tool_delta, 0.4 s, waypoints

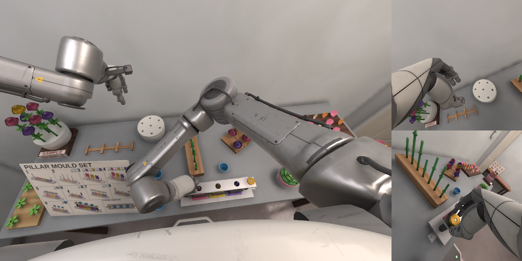R -44 668 171, 0 100 1, 87 0 50, 34, tips 14 25 134, 26 76 135, 6 76 135, -11 43 71. L -263 403 431, 0 100 0, 28 0 -96, 40, tips 14 -23 134, 25 -79 136, 6 -79 135, -11 -43 71. Base. Head -6 55. Camera 785, 0 82 57, 100 0 0

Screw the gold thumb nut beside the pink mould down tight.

R500500499500500507489t501506500i500494500m500493500r500500499 L500500500500500500501t500500500i500499500r500500500 B500500500
